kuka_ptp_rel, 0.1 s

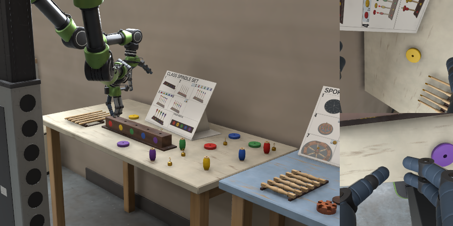R joints -36 14 72 33 -62 121, 467 122 127, 0 0 -100, -9 -100 0, 17, tips 0 -18 145, 12 17 147, -12 17 147. L joints 0 37 56 0 -104 0, 727 221 241, 48 0 -88, -88 0 -48, 126, tips 0 75 145, 12 -74 147, -12 -74 147. Torso joints 787. Base. Camera -950 -1635 740, 69 67 -26, 70 -72 0

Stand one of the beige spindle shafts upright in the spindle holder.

R: PTP_REL {A1 0.03, A2 -0.05, A3 0.08, A4 0.02, A5 -0.03, A6 -0.02}
R: GRIP(17.7)
L: PTP_REL {A1 -0.04, A2 -0.02, A3 0.06, A4 -0.01, A5 -0.03, A6 0.04}
SET_base({forward 12.0, left 28.5, turn_left -0.03})
